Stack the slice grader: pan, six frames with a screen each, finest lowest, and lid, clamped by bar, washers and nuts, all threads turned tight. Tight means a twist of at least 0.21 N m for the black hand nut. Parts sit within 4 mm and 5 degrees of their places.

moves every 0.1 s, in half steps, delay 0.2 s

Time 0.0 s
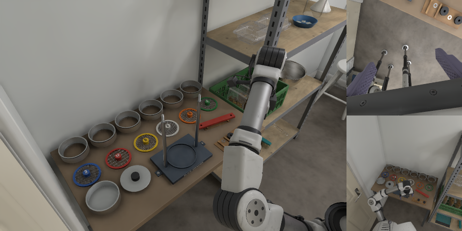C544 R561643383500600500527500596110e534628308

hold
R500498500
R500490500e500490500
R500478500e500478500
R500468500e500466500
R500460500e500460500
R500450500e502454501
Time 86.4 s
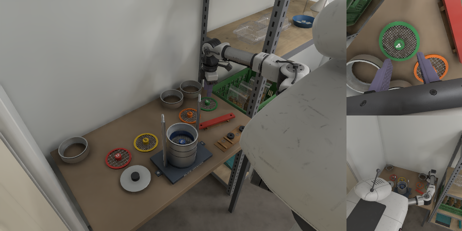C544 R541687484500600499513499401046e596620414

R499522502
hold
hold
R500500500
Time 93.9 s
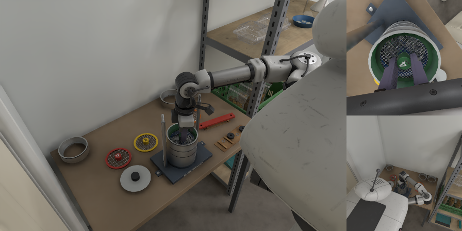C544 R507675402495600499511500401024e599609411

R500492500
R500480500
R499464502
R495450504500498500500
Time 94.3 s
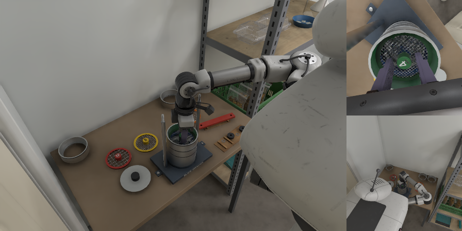C544 R507674401495600499511500401040e599609411

R486452517500494500484
R473470533500488500500
R464490553501480498500
R461500577501474498500
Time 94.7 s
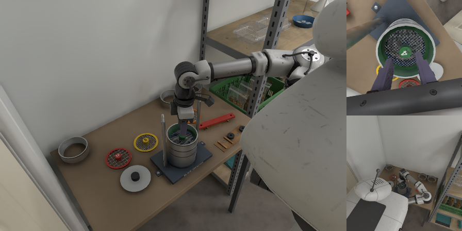C544 R505665403495600499513500401040e598605410

R472502594501470498500
R492504603500470500500
R508510607500470500500
R516518609503470499500
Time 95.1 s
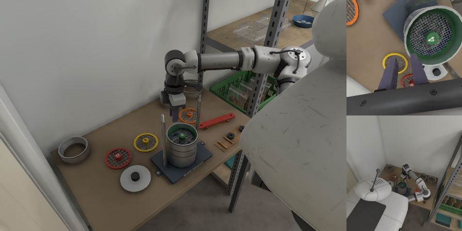C544 R498663418497600498531499405024e590607414

R517526607503468499500
R515530606503468499500
R516532604503470499500
R516536604503470499500
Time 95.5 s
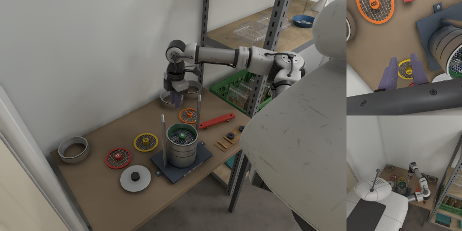C544 R501667441498600498552499414024e588612416

R516536604503468499500
R516538604503468499500
R515540599504472500500
R513548589504476500500
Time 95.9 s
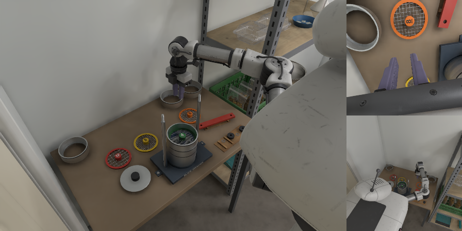C544 R505674463499600498570499429024e582618419

R509554567504480500500
R506556540503488499500
R503546520503494499500
R501530507
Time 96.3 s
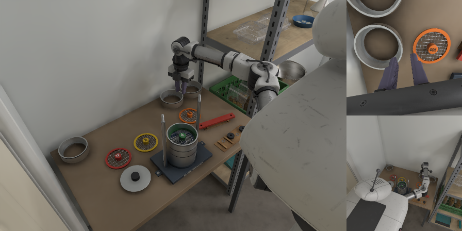C544 R508683482500600499582499443024e573624421

R502516501
R500506500
hold
hold
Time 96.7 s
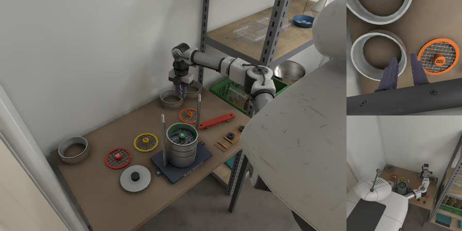C544 R508691484500600500584500445024e572628421

R500512500
R501526498
R501538498
R501542498
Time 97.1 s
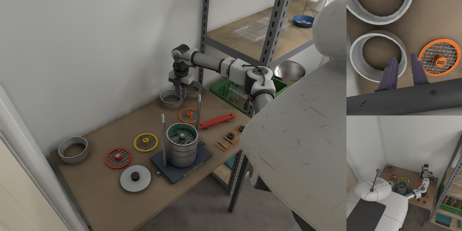C544 R508692484500600500584500445024e572628421

R501534498
R501522498
hold
R500502500
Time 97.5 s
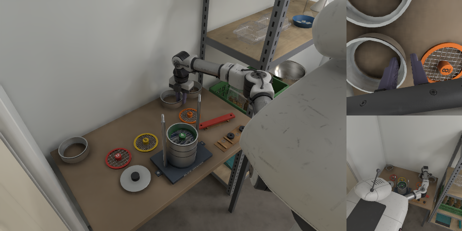C544 R508700484500600500584500445024e572632421

R500500500500500500476
hold
hold
hold
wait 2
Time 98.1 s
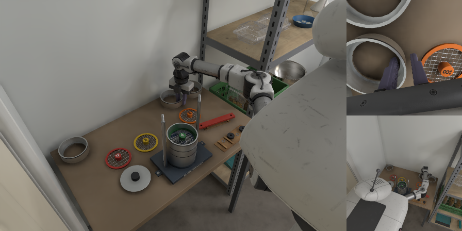C544 R508701484500600500584500445024e572633421

hold
hold
R500486500
R500470500
R498442499
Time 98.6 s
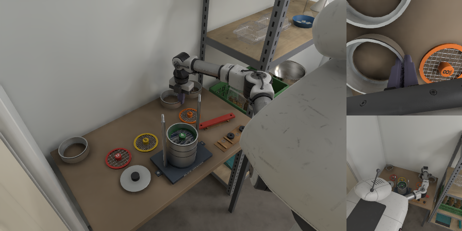C544 R508701484500600500583500445003e572633421

R499418493
R499404477
R497404455
R497414435
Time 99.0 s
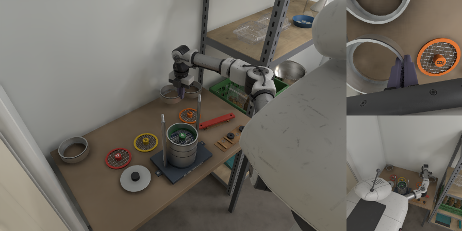C544 R508690483501600500584499445003e573627421

R495424420
R497430414
R496432411
R495436409
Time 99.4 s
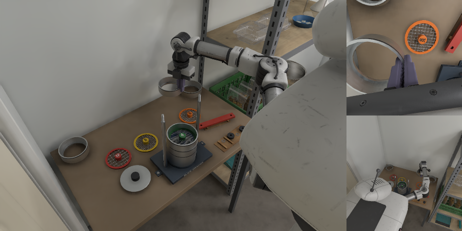C544 R507671470501600501584500445003e581616419

R495442404
R495450400
R494458397
R494470394
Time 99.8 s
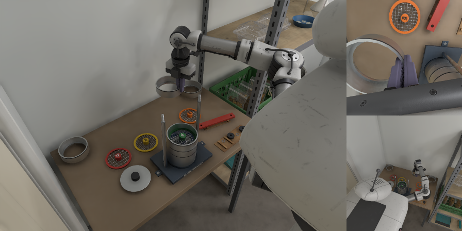C544 R506658451501600501584500445003e588608415

R495480391
R501490389
R510494389
R524498392e528498486
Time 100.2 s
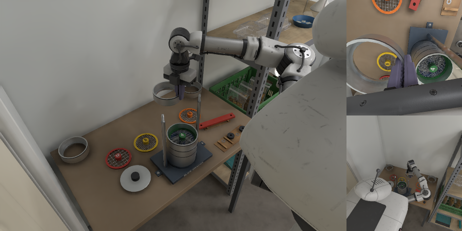C544 R505651428501600501584500445003e593603412

R538500400
R549508413
R550520429
R536534451
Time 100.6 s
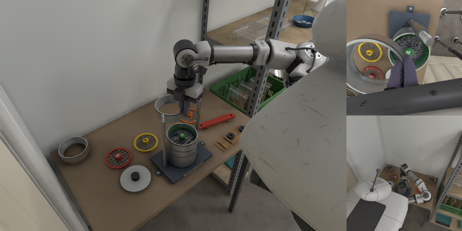C544 R510651406500600501584500445003e599601409

R520542472
R509536487
R505522496
R500508500
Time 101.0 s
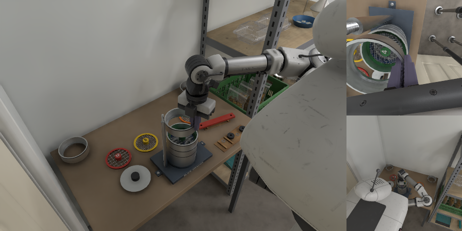C544 R517657394501600500584500445003e606604405

hold
R500500500
hold
hold
